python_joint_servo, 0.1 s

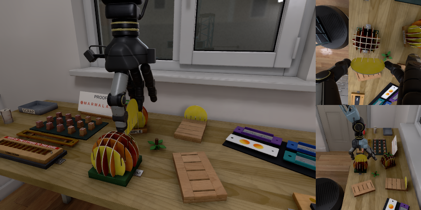R joints 42 32 13 125 -20 24 5, 503 -275 177, 0 -2 -100, 95 -32 0, 95, tips 0 -62 176, 30 113 167, 0 57 178, -30 112 167. Torso joints 596. Camera 87 -297 344, 93 -10 -34, -11 -99 0
arm.servo_j([0.738, 0.560, 0.226, 2.186, -0.343, 0.423, 0.094])
arm.gripper.move(0.095)
arm.move_thumb(0.000, -0.062, 0.176)
arm.move_index(0.030, 0.113, 0.167)
arm.move_middle(0.000, 0.057, 0.178)
arm.move_ring(-0.030, 0.112, 0.167)
torso.move(0.596)

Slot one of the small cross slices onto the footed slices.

arm.servo_j([0.687, 0.575, 0.178, 2.218, -0.338, 0.372, 0.178])
arm.gripper.move(0.081)
arm.move_thumb(0.000, -0.059, 0.176)
arm.move_index(0.030, 0.117, 0.163)
arm.move_middle(0.000, 0.051, 0.178)
